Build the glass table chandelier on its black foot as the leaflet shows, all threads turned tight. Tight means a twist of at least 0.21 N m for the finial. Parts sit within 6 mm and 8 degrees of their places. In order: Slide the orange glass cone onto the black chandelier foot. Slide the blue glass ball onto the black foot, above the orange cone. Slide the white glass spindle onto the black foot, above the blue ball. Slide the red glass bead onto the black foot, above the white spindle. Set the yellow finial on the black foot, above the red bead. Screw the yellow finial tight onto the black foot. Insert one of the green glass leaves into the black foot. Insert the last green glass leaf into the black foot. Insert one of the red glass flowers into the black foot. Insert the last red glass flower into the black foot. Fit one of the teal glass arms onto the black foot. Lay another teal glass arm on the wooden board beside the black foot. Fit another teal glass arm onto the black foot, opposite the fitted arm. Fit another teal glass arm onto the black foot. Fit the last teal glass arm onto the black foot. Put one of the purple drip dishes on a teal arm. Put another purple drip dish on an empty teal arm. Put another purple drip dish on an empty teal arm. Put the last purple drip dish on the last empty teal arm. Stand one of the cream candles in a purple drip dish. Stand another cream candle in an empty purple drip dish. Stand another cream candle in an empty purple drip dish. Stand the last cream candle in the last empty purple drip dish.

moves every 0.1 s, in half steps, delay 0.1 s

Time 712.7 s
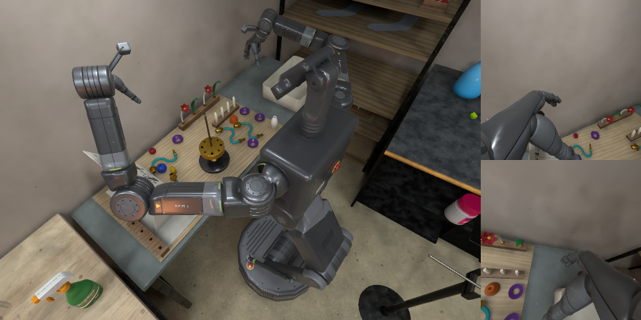C553 R507685541497597476455520587096t515488623i523606624m506606625r490540566l479539560e590652500 L406622410517588544577516438096t515512623i523394624m506394625r490460566l478461560e421651332

B498523502
B496535503
L491500484 B495545504
B495553505
B494558506
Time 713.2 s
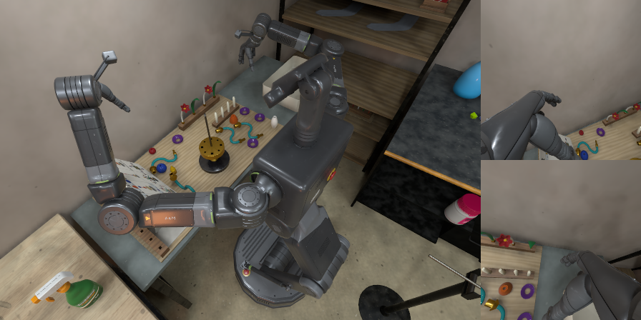C553 R495685526497597476454520587096t515488623i523606624m506606625r490540566l479539560e577652485 L396622395516588544578516439096t515512623i523394624m506394625r490460566l478461560e411651314

B494561506
B494560505
B494557505
B495552505
B496546504
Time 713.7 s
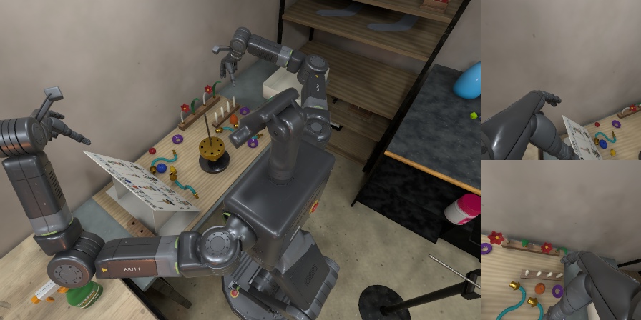C553 R474685499498597476453520586096t515488623i523606624m506606625r490540566l479539560e558652460 L377623365515588545579516441096t515512623i523394624m506394625r490460566l478461560e394651286

B496537503
B497525502
B499512502
hold
hold
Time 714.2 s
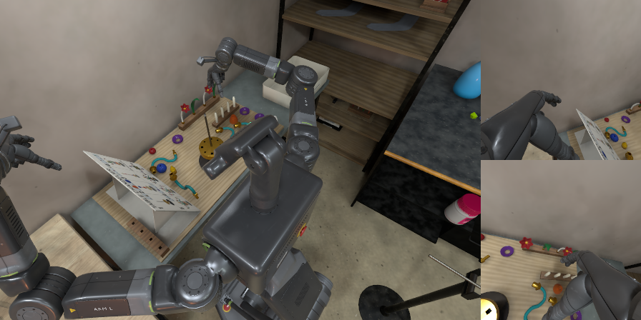C553 R465685486498597476452520585096t515488623i523606624m506606625r490540566l479539560e550652450 L369623351515588545580516442096t515512623i523394624m506394625r490460566l478461560e388651276

hold
hold
hold
hold
hold
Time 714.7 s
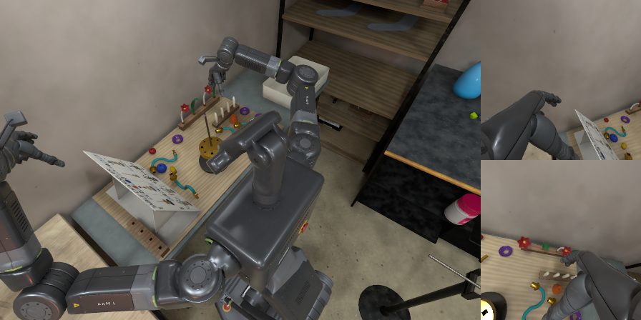C553 R465685486498597476452520585096t515488623i523606624m506606625r490540566l479539560e550652450 L369622352515588545580516442096t515512623i523394624m506394625r490460566l478461560e388651275

hold
hold
hold
R516532509502518506500t500503501i500494501m500497500
R531568518503534514500t500509501i500488501m500491500
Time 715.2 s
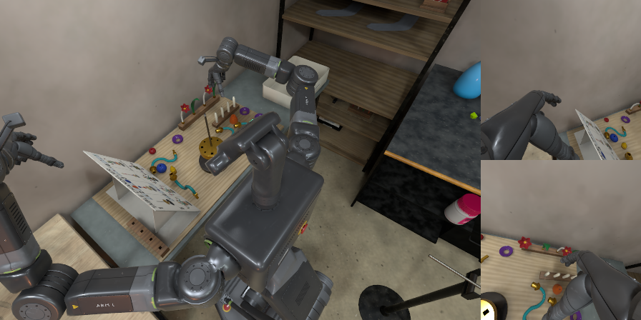C553 R465686487497597476452520586096t515488623i523605624m506606625r490540566l479539560e552653450 L369622352515588544580516442096t515512623i523394624m506394625r490460566l478461560e388651275

R541590524503544518500t500512501i500486501m500488500
R539586524505544518500t500511500i501488500m500488500
R537586524505544516500t500511500i501496500m500488500
R537588522507544516500t500506500i500496500m500495500
R535586520509542514500t500505500m500495500
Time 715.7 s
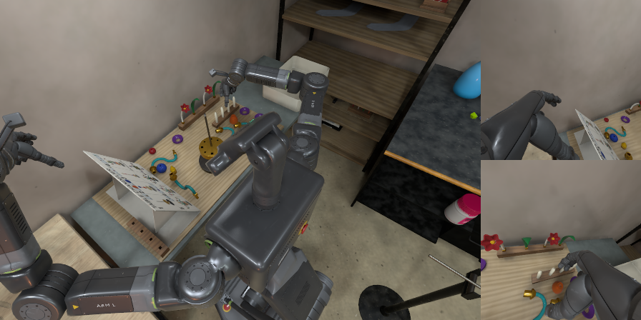C553 R475711495473595487490511599068t515505624i524588626m506588625r490540566l479539560e564660447 L369622352515588545580516442096t515512623i523394624m506394625r490460566l478461560e388651275

R535586520511542515500t500509500i499495500m500497500r500500499l500500499
R535586522511544515500t500502500i500499500m500498500l500499500
R535584520511544513500e496518500
R529576518511540511500
R523560515510532508500
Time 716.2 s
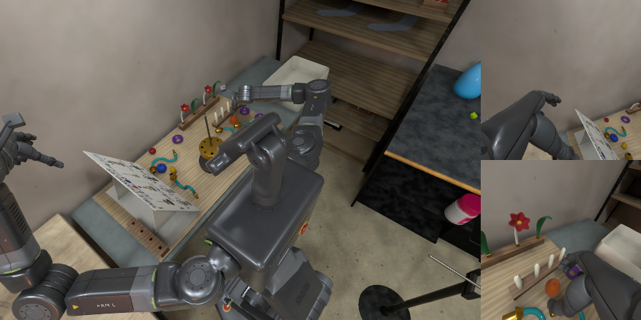C553 R482732501462592506523503597062t515509624i523586626m506586625r490540566l479539560e566666446 L369622352515588545580516442096t515512623i523394624m506394625r490460566l478461560e388651275

R516538509506520504500t500499500
Rl500501500
hold
hold
hold
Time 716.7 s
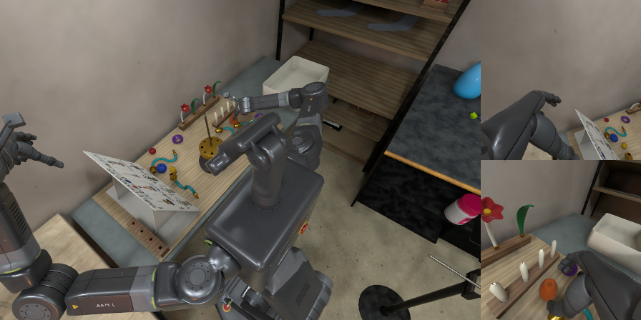C553 R485738503461591514534500594063t515508624i524586626m506586625r490540566l478539560e565668446 L369622352515588545580516442096t515512623i523394624m506394625r490460566l478461560e388651275

hold
Rr500500501
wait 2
R490526501
R478550505502502502500
R476552505
R484534505
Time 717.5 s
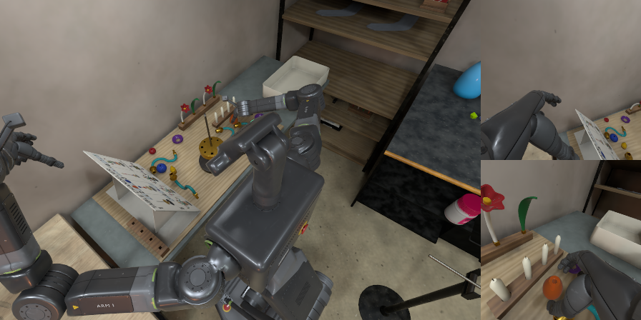C553 R481746504460590515535500594063t515508624i524586626m506586625r490540566l478539560e559672447 L369622352515588545580516442096t515512623i523394624m506394625r490460566l478461560e388651275

R494514502
R500502498
hold
hold
hold
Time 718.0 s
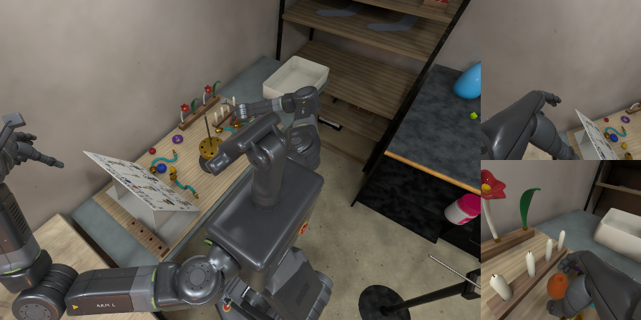C553 R480748504460590515535500594063t515508624i524586626m506586625r490540566l478539560e558673447 L369622352515588545580516442096t515512623i523394624m506394625r490460566l478461560e388651275

Rt500505500i500496500m500495500
hold
Rt500505500i500496500m500495500
Rt500504500i500495500m500495500
Rt500504500m500495500
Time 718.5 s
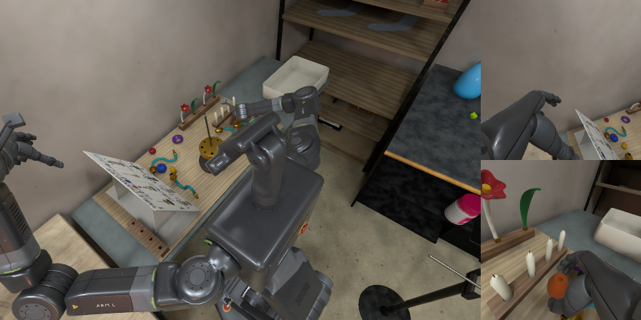C553 R480748504460590515535500594052t515513624i524581626m506580625r490540566l478539560e558673447 L369622352515588545580516442096t515512623i523394624m506394625r490460566l478461560e388651275

Rt500504500i500495500m500495500
Rt500504500i500495500m500495500
Rt500504500i500495500m500495500
Rt500504500i500494500m500495500
Rt500499500i500494500m501500500
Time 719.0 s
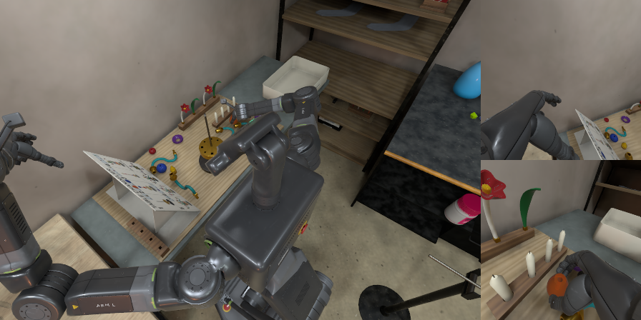C553 R480748505460590515535500594040t515518625i524573626m506573626r490540566l478539560e558673447 L369622352515588544580516442096t515512623i523394624m506394625r490460566l478461560e388651275

Ri500494500
Rt500503499i500499499m500498499
Rt500510499i500497499m500495499r500500498l501500499
Rt501516498i499495499m499492498r500500497l501500497
Rt501516497i499493499
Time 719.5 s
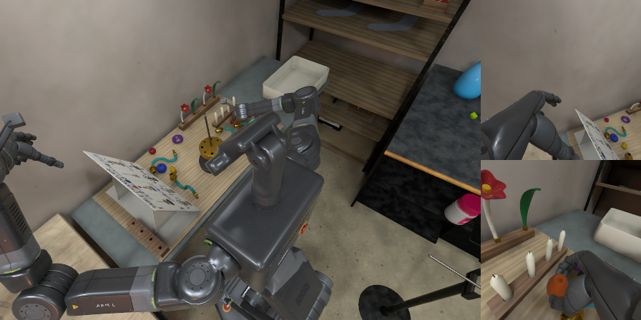C553 R480748504460590515535500594038t515519624i524570626m506573625r490540564l479540558e558673447 L369622352515588545580516442096t515512623i523394624m506394625r490460566l478461560e388651275

Rt501516497i499492498m500491497r500500497l501500497
Rm500491498r500500497
Rr500500497l500500498
Rr500500497l500500498
R500494498
R500472498r500501497l500501498
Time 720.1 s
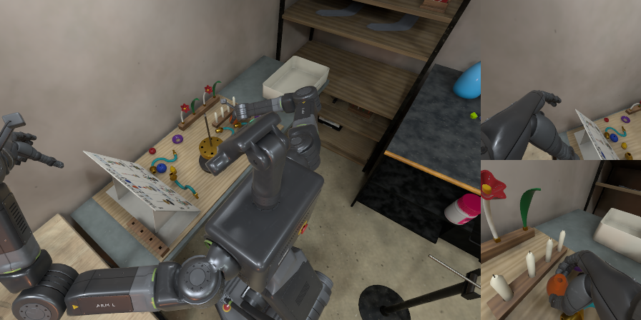C553 R480748504460590515535500594037t516519624i524570625m506572626r490540560l479540554e558673447 L369622352515588545580516442096t515512623i523394624m506394625r490460566l478461560e388651275

R500444496500498500500
R496414492500490500500
R491392488500480500500r500501498l500501498e530460498
R485382483500472500500e532456496
R483384477500470500500
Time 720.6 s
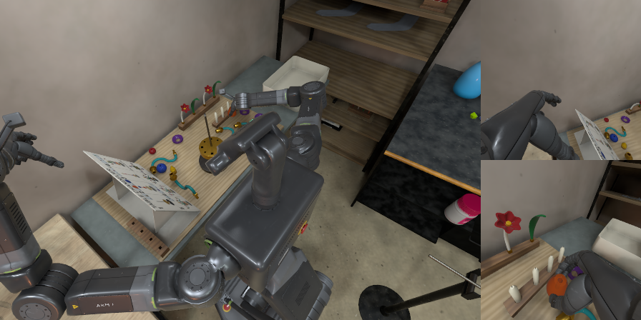C553 R478724502458591509521500598037t516519624i524570625m506572626r490541556l478541551e565665446 L369622352515588545580516442096t515512623i523394624m506394625r490460566l478461560e388651275

R478388467500470500500r499502499
R474394455500470500500
R467404440502470500500
R464414428502470500500
R460422418500470500500
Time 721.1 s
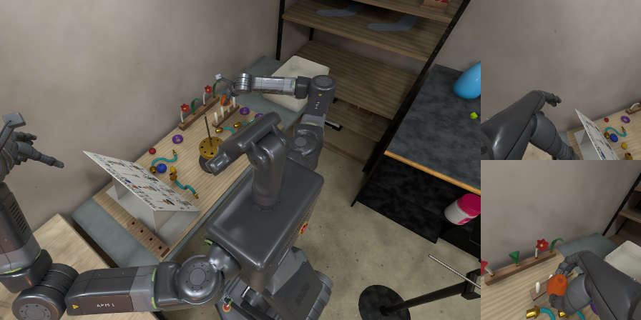C553 R471701489458591500497499600037t516519624i524570625m506572626r490543556l478542551e569659445 L369622352515588544580516442096t515512623i523394624m506394625r490460566l478461560e388651275

R464426416500470500500
R466428412500470502500
R471428408500470502500
R475430407500470500500e492480504 Le502500500
R479430407500470500500
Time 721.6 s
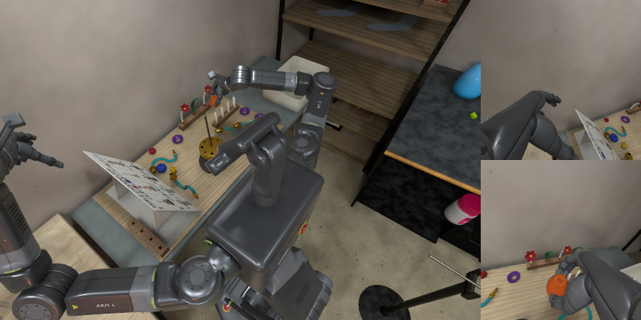C553 R462684466459590489471498596037t516519624i524570625m506572626r490543556l478542551e568656446 L369622352515588544580516442096t515512623i523394624m506394625r490460566l478461560e388651275

R481430407500468500500
R483434407498470500500
R485434407498478500500
R486442415500488500500
R489468437500494500500
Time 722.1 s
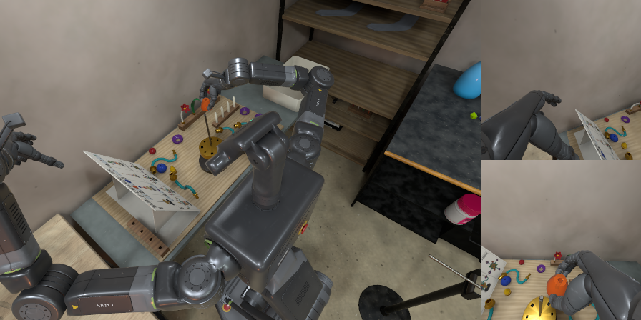C553 R458667443462591480451499587037t516519624i524570625m506572626r490543556l478542551e561651448 L369622352515588545580516442096t515512623i523394624m506394625r490460566l478461560e388651275

R494492462
R499504482
hold
hold
hold
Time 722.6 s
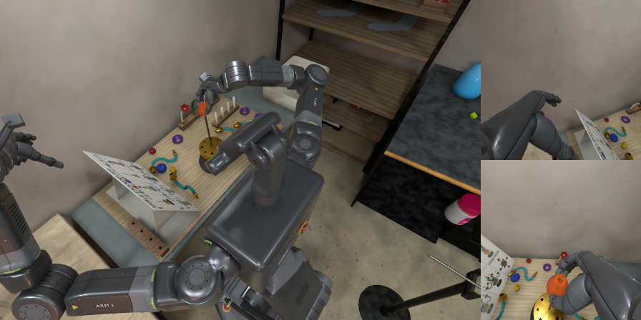C553 R457667438463591480450499587037t516519624i524570625m506572626r490543556l478542551e559651448 L369622352515588545580516442096t515512623i523394624m506394625r490460566l478461560e388651275

hold
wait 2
R500504498500500498500
R500510498502500496500
R500510498e502496500
hold
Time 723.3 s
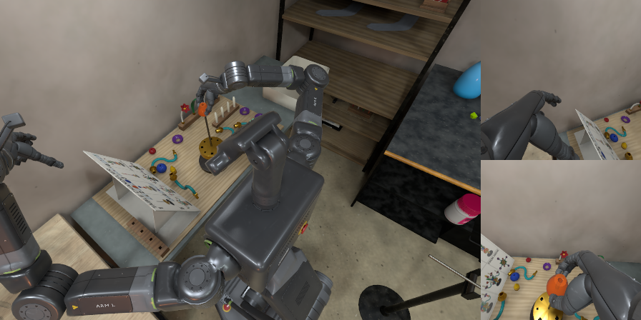C553 R457669438464591481450499587037t516519624i524570625m506572626r490543556l478542551e558651449 L369623352515588545580516442096t515512623i523394624m506394625r490460566l478461560e388651275

R502500498
R502502498
R502504498
R502506498
R502506498
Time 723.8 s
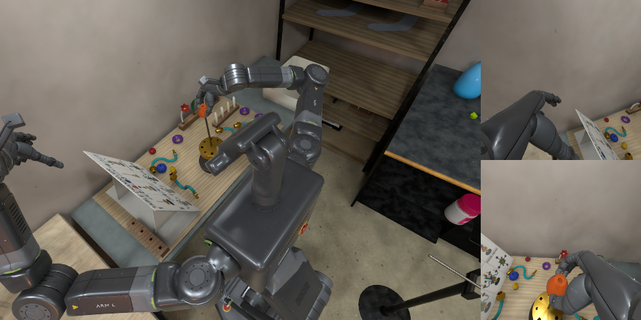C553 R457670438464591481450499587037t516519624i524570625m506572626r490543556l478542551e559651448 L369622352515588545580516442096t515512623i523394624m506394625r490460566l478461560e388651275

R502506498t499516497i499494499m500491497
R502506498
R502506498
hold
hold
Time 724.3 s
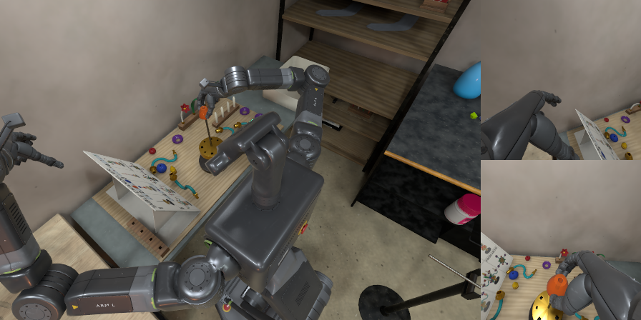C553 R457672438464591481450499587037t514519624i523570625m507572626r490543556l478542551e560652448 L369622352515588545580516442096t515512623i523394624m506394625r490460566l478461560e388651275

R500498498t502515497
hold
hold
hold
R502532498
